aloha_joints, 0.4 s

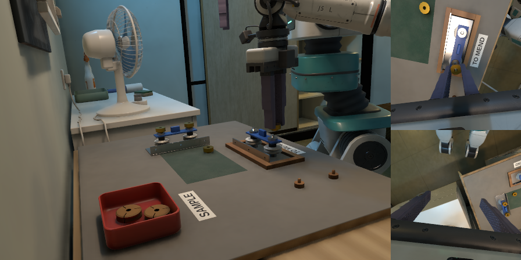R joints 131 10 -94 84 -50 97 -104, 372 8 354, 0 0 -100, 0 100 0, 128. L joints -54 64 65 129 83 -106 157, 241 467 102, 0 0 -100, -63 -77 0, 25. Torso joints 316. Base. Camera 295 1189 273, 17 -95 -24, -98 -16 -8
[-0.949, 1.117, 1.135, 2.259, 1.454, -1.842, 2.733, 0.20, 2.287, 0.174, -1.640, 1.474, -0.873, 1.694, -1.823, 1.00, 0.316, 0.000, 0.000, 0.000]

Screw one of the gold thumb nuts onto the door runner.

[-0.905, 1.118, 1.050, 2.256, 1.415, -1.817, 2.742, 0.00, 2.287, 0.174, -1.639, 1.473, -0.873, 1.695, -1.823, 1.00, 0.316, 0.000, 0.000, 0.000]
